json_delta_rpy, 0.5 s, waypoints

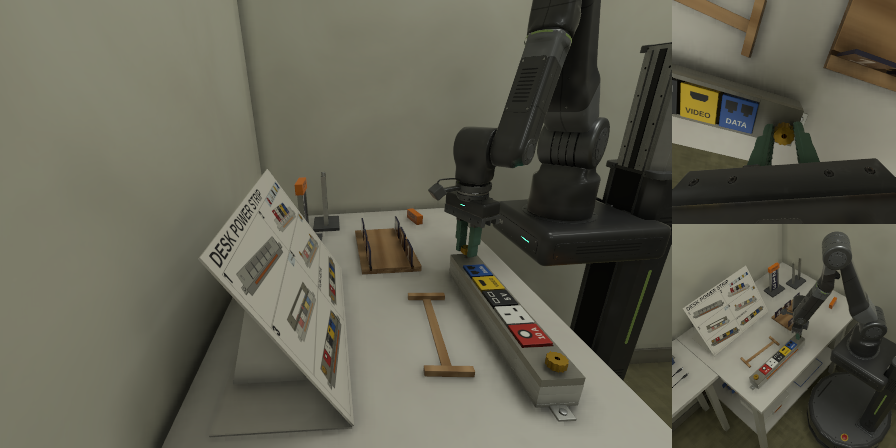R 358 146 75, 0 -1 -100, 36 -93 1, 24. Base. Camera 651 807 418, -1 -93 -37, -100 3 -6

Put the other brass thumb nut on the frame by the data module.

{"arm": {"position": {"x": -0.1, "y": 0.0, "z": -7.9}, "grip": 0.10}, "base": {"forward": 0.0, "left": -0.1, "turn_left": 0.0}}
